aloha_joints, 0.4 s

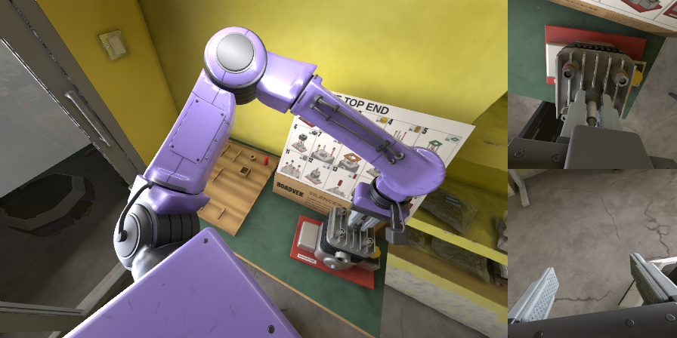R joints 17 26 51 51 -58 -51 36, -100 -287 486, -82 0 -57, 0 100 0, 94. L joints 129 18 59 105 -34 -80 115, 436 27 1037, 0 0 -100, 39 -92 0, 19. Torso joints 777. Base. Head 48 50. Camera 103 57 1488, 43 47 -77, 74 -68 0
[2.252, 0.320, 1.023, 1.832, -0.588, -1.393, 2.013, 0.21, 0.296, 0.460, 0.894, 0.899, -1.009, -0.893, 0.633, 1.00, 0.777, 0.000, 0.000, 0.000, 0.829, 0.872]

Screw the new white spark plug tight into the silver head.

[2.035, 0.417, 1.243, 1.834, -0.713, -1.607, 1.094, 0.00, 0.293, 0.457, 0.896, 0.892, -1.007, -0.894, 0.629, 1.00, 0.777, 0.000, 0.000, 0.000, 0.829, 0.872]
